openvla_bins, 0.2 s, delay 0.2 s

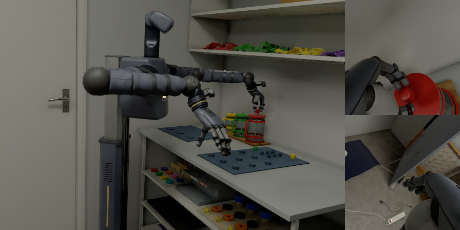R 136 109 1212, -6 98 18, 74 17 -65, 96, tips 15 -12 123, 21 106 124, 4 106 125, -13 107 122, -28 104 102. L 526 -32 2224, -6 98 18, -76 8 -64, 31, tips 15 -24 124, 24 -70 126, 6 -70 126, -10 -40 64, -22 -40 58. Base. Camera 565, 5 -98 -19

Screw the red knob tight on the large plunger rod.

128 128 128 128 128 128 255 128 128 128 128 128 128 128 128 128 128 128 128 128 128 128 128 128 128 131 66 116 84 128 128 128 128 128 128 128 128 128 128 128 129 128 128 129 128 128 128
